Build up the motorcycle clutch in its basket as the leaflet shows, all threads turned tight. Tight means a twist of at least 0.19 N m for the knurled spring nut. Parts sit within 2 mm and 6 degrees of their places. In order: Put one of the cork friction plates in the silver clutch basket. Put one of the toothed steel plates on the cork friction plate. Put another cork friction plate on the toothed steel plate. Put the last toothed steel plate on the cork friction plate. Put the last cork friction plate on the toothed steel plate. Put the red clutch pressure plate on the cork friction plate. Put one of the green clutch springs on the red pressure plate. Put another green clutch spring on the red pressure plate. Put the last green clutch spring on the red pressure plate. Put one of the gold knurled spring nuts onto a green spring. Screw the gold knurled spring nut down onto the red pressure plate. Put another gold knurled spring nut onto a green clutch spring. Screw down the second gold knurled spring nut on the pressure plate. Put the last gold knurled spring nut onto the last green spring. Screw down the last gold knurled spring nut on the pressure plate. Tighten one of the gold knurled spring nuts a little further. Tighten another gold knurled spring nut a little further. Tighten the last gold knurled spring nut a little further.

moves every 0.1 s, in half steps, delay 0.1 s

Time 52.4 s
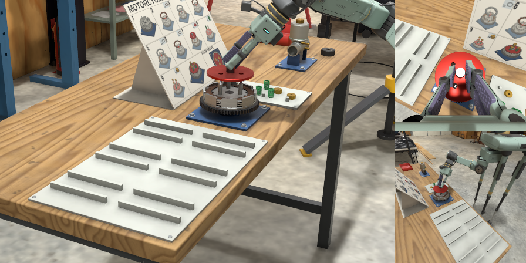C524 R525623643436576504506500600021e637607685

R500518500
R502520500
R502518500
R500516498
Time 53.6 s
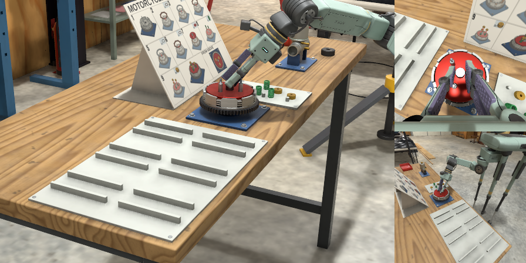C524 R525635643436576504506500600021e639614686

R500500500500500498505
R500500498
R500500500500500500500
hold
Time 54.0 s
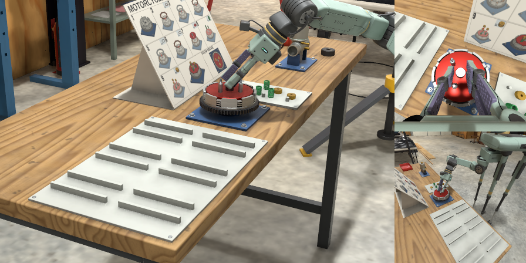C524 R525635643436577504506500600026e639613686

hold
hold
hold
R500478500
R502456502500500500506
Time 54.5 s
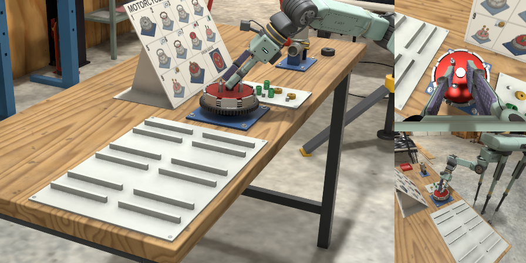C524 R525635643436577503505500600026e639614686

R513440518
R527442539500502498500
R542462564500504498500
R551486576500506498500
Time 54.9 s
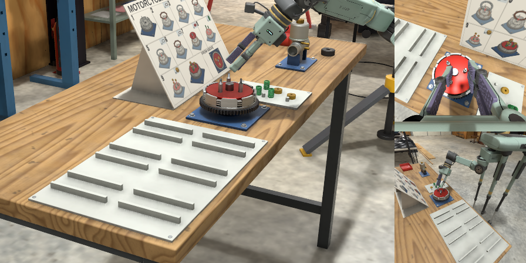C524 R529624648436577504506500600032e642609685

R557502584500506498500
R557510584500506498500e572534491
R553526580500506498500e564542488
R547546572498506496500e559548486
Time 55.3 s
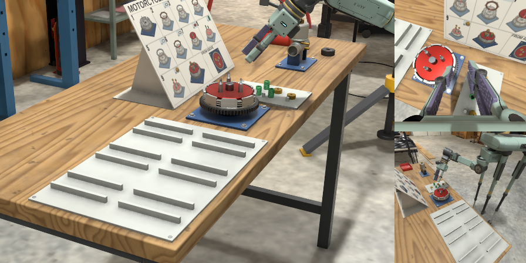C524 R540624665437578507510500599032e656613684

R536564553e547552486
R523570535500504498500
R511568516
R506550508
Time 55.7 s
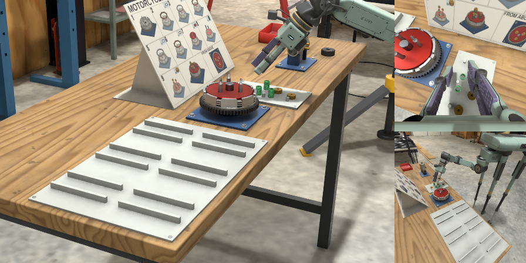C524 R547637676439579508513500599032e666624681

R502528502
hold
hold
hold
R500512502
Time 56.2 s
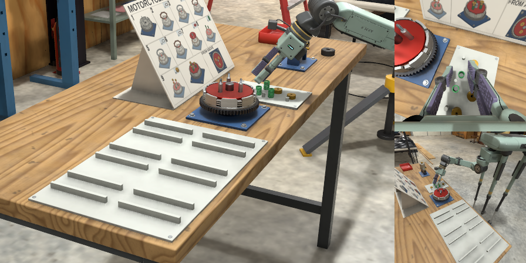C524 R547642676439579508514500599032e668628680

R500526504
R500532504
R500526502
R500516500
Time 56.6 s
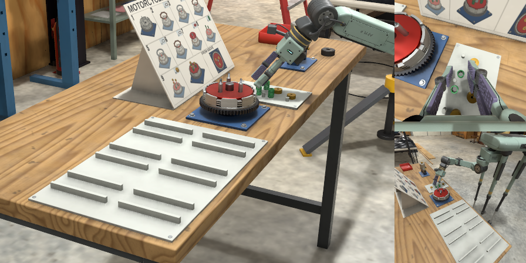C524 R547646677439579508514500599032e669630679

hold
R500500500
R500500500500500500468
hold
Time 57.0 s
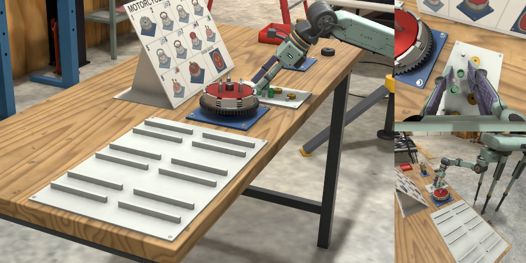C524 R547649677439579508514500599032e669631679

hold
hold
hold
hold
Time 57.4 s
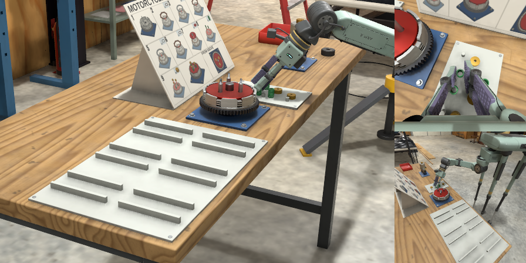C524 R547649677439579508514500599017e669631679

hold
hold
R500476500
R500448500
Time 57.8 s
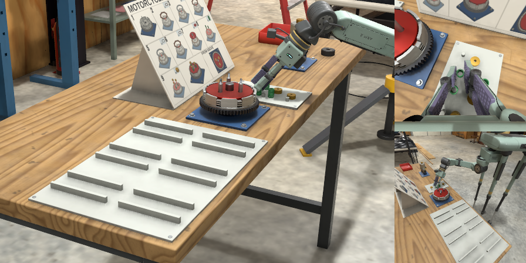C524 R547648677439579508514500599016e669631679

R496420496
R490406490500496500500
R475408469500486500500
R462422451500476500500
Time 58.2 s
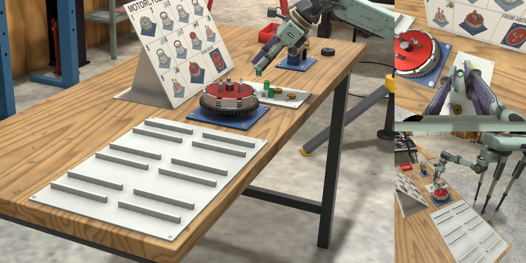C524 R546632675439579507512500599016e666622681

R446450430500468500500
R439476422500466500500
R433492418500464502500
R433500416498462502500e412506507
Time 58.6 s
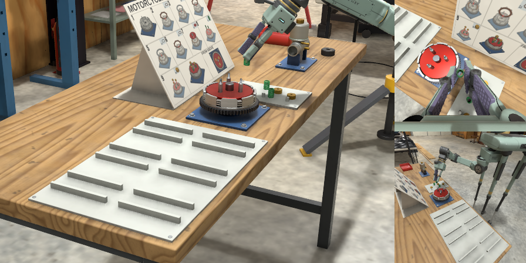C524 R535622661439579494489500599016e653614685

R437502420498462500500
R441502422500464500500
R452502436500472502500
R464502451500478502500
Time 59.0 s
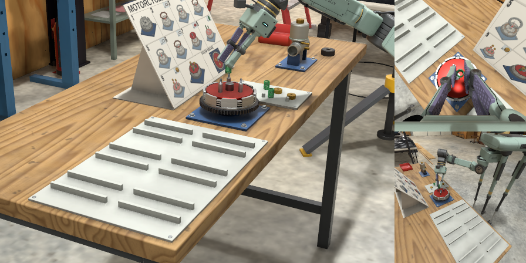C524 R522623644443579478464500593016e635614685

R481500475
R494500492500496500500
R500500500
hold
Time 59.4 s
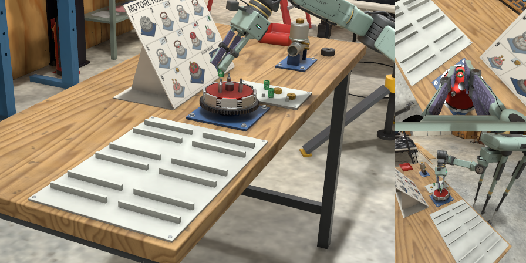C524 R519623639445579474457500590016e628614685

hold
hold
R500504500
R500510500
R500518500
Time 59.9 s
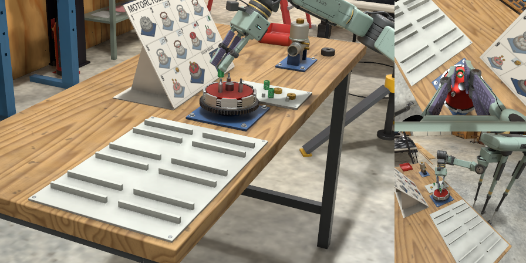C524 R518623639445579474457500590016e628614685

R500522500
R500520500
R500518500
R500520500
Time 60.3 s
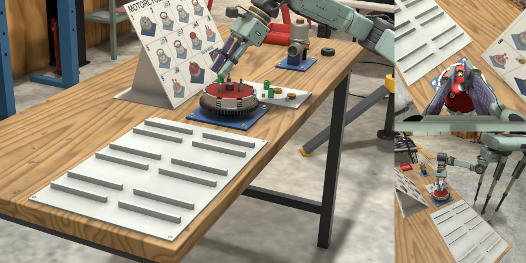C524 R518627640445579474457500590016e629617685

R500524500
R500524500
R500522500500500500510
R500514500500500500508
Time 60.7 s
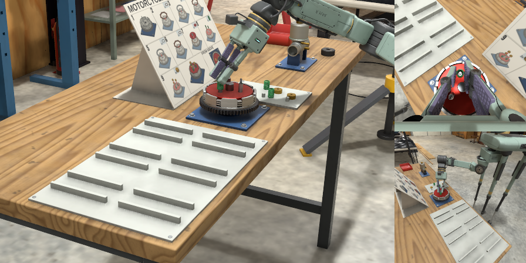C524 R518632640445579474457500590016e630619685

hold
hold
hold
hold
R506476504500504500500
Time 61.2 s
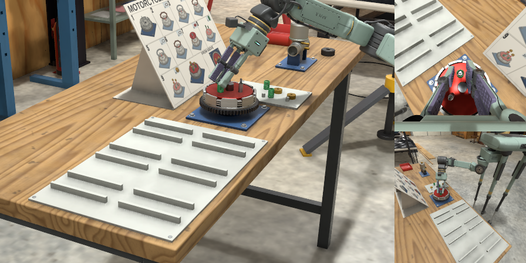C524 R518633640445579474457500590024e630620685

R514454512500510500508
R537448531500526500500
R558460550500544500500
R572478565500556500500e584476499
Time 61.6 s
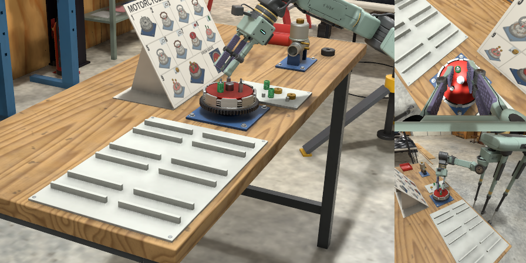C524 R523625644442579481469500595032e634616685

R578492569500560500500
R580502569500560498500
R578506567500558498500
R578518567500560498500
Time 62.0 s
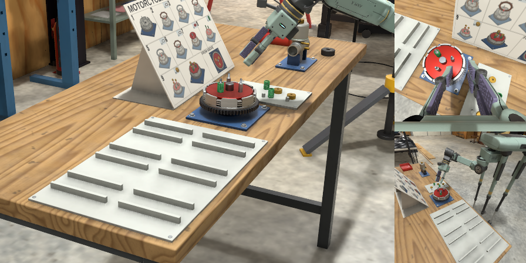C524 R539624658439579507511500599033e652611685

R572534563500558498500
R558556552500552498500
R545574538500544498500e532522493
R525572521500530500500
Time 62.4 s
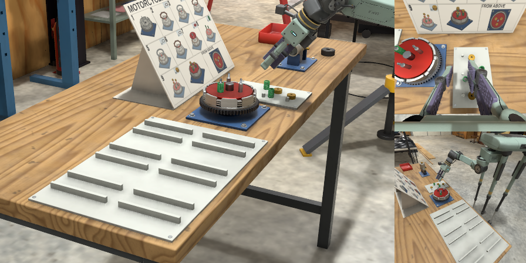C524 R553632670446579529548500588033e667609681

R512558508500518500500
R502536502
R500512500
R500500500500500498500
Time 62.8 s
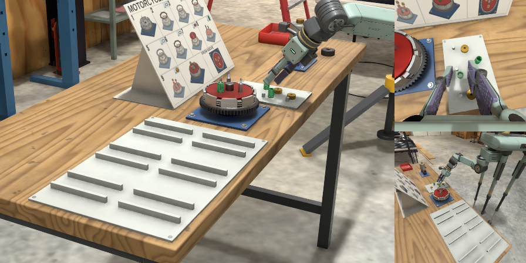C524 R555642672450579535558500582033e669615681

hold
R500502500
R500514498
R500526498
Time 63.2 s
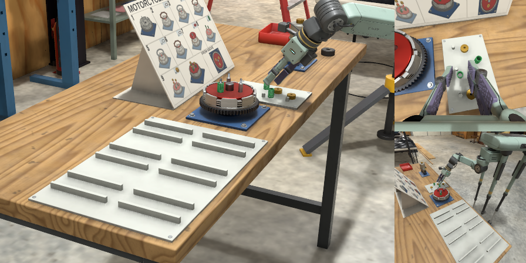C524 R555643672451579535558500581033e668614681

R500530500
R500526500
R500516500
hold
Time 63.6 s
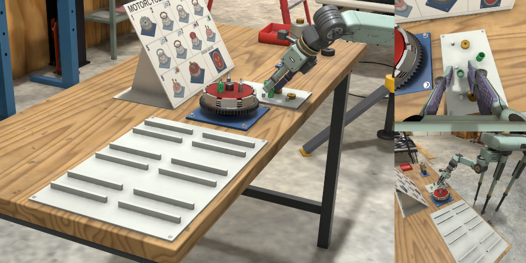C524 R555648671451580535558500582033e669617681

hold
R500498500500500500468
hold
hold
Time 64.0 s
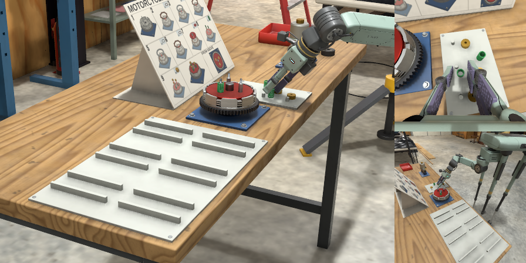C524 R555649671451580535558500582028e669618680

hold
hold
hold
hold
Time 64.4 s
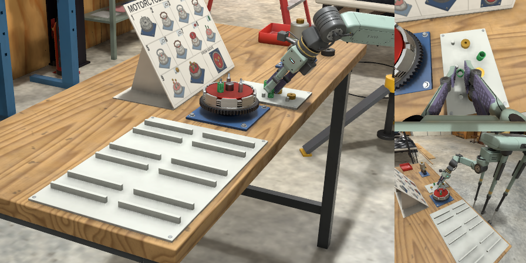C524 R555648671451580535558500582017e669618681

hold
R500474500
R500446500
R496418498
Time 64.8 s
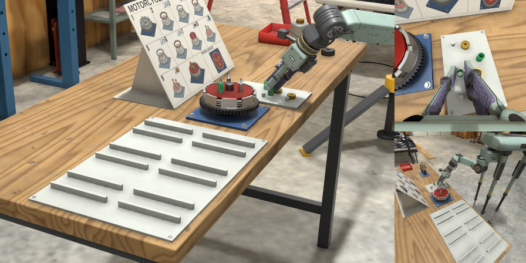C524 R555645672450579535558500582017e669617681

R486408492
R465408477500496500500
R443422462500494500500
R424450447500492500500
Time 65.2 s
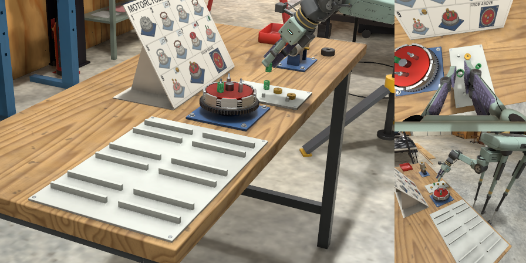C524 R551627668450580534557500582017e663606682

R412478439500490500500
R410496441500490502500
R416500445500490502500
R432502454500492502500
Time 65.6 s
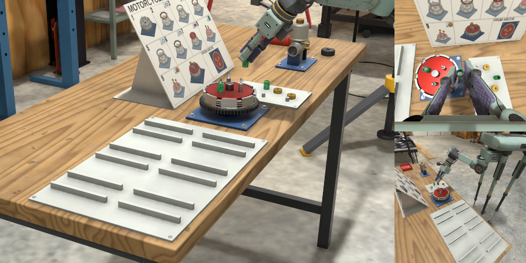C524 R533622657448580531551500586017e642596684

R449502464500494502500
R473502481
R490500494500498500500
hold
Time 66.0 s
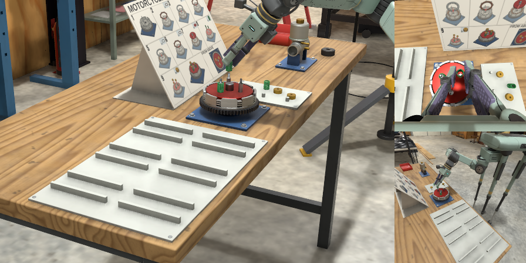C524 R524623650447580529548500587017e630594682

hold
R502504502
R500510502
R500518500
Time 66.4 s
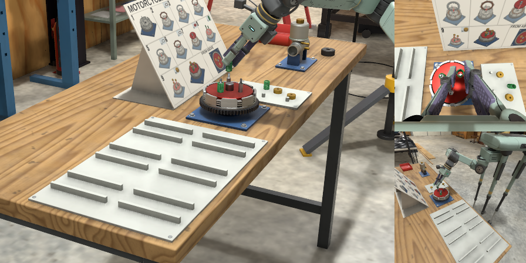C524 R524623650447580529548500588017e630594683

R500522500
R500522500
R500518500
R500520500
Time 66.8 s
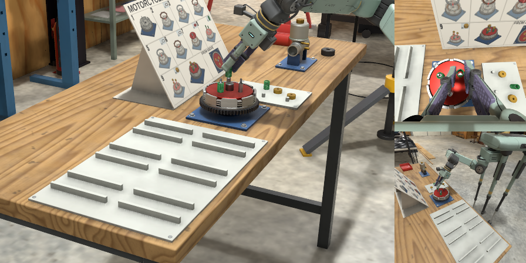C524 R524627650447580529548500588017e630596683

R500522500
R500524500
R500522500500500500510
R500516500500500500507
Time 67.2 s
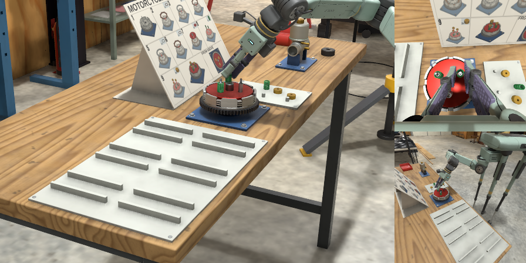C524 R524632650447580529548500588017e630598683

hold
hold
hold
hold
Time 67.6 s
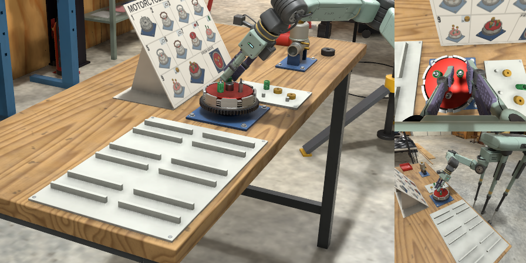C524 R524633650447580529548500588027e630599684

hold
hold
hold
R502476502
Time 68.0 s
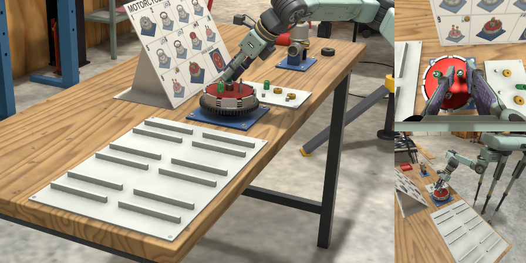C524 R524633650447580529548500588024e630599684

R508452508500502500508
R525446531
R544458558500504500500
R559476578500506502500
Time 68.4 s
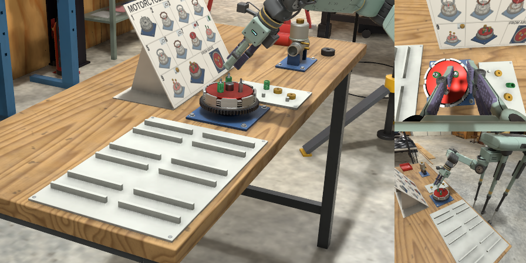C524 R527625654447580530549500587032e633596683

R567492584500506502500
R569502587502506500500
R569508587502508500500e586540493
R567522584500508500500e582546489
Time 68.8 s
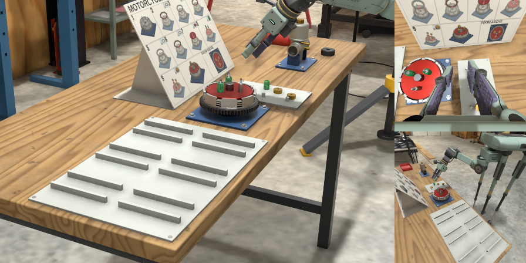C524 R541623672448579532553500585032e652600683

R559538576500506500500
R548560562500506500500
R534576543502506500500
R517572523
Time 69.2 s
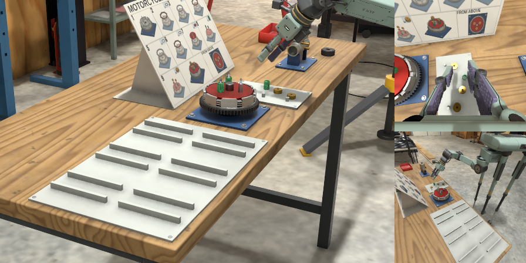C524 R553632686449579534556501583032e667610681

R508558508
R502532502
hold
hold
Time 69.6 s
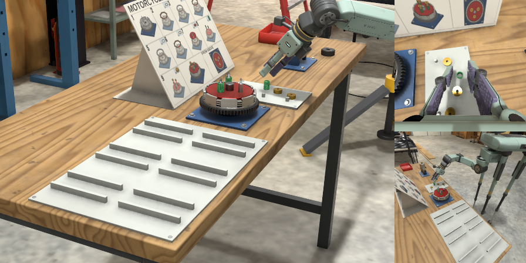C524 R554642689449578536557500582032e672617680

hold
R498512498
R498526498
R500532498
R500528500
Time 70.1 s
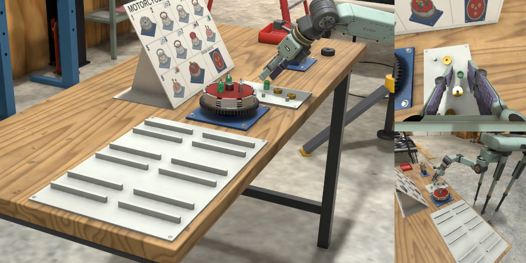C524 R554646688450579536557500582032e672619680

R500516500
hold
hold
R502500500500500500468
hold
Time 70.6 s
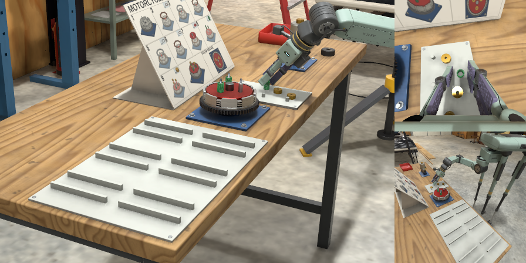C524 R554649688449579536557500582032e672621679

R500500500
hold
hold
hold
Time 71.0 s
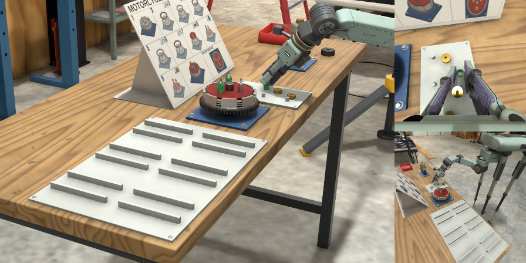C524 R554649688449579536557500582017e672621679

hold
hold
R500478500
R500452500
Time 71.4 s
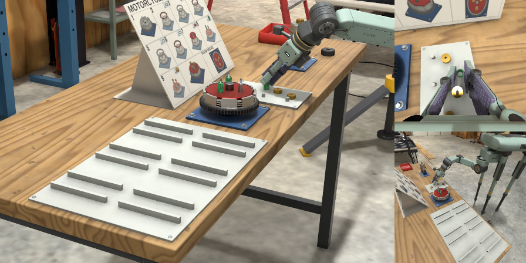C524 R554649688449579536557500582017e672621679

R498426498
R496414492
R487412474500496500500
R478420453500494500500
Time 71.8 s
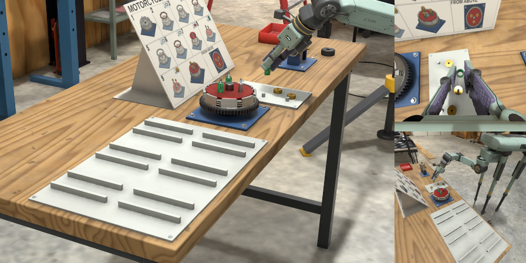C524 R554635688449579536557500582017e670613680

R466444431500492500500
R461466417500490500500
R457488408500488500500
R455496404500486500500
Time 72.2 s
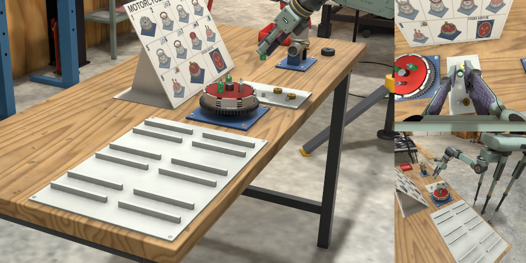C524 R548623675448579533553500585017e661603682

R455502406500488500500
R455502404498488500500
R459502410500488500500
R463502417500488502500
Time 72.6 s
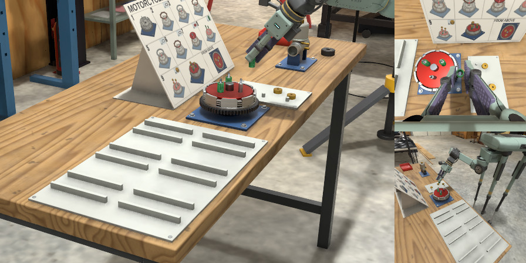C524 R539622655445579529546499589017e647597683

R470502433500490502500
R478502453498494500500e456496498
R487500474498496500500
hold
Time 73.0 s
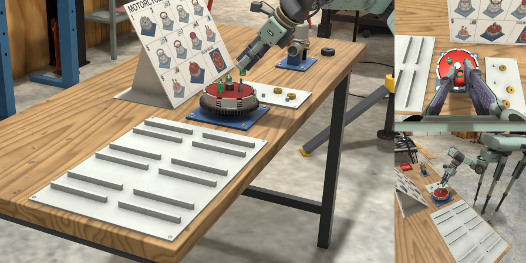C524 R532623641443578525539499592017e635593683

hold
hold
R500500500
hold
R500504500
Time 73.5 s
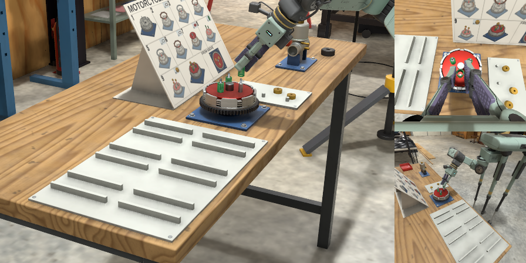C524 R532623640443579524539500592017e634594683

R500510500
R500518500
R500522500
R500522500
